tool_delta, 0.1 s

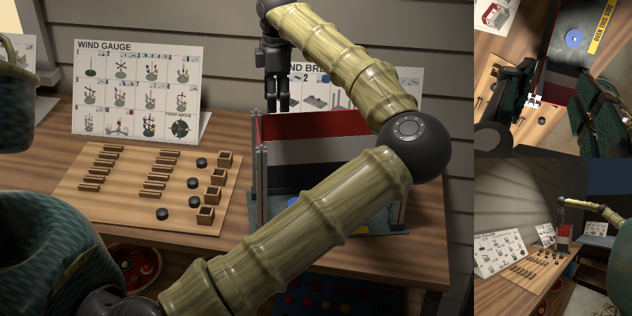R 70 715 1166, 1 100 0, 5 0 -100, 50. Base. Camera 1040, -2 61 80, 100 3 0

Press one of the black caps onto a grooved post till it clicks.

R443509498500499500500 B500500500
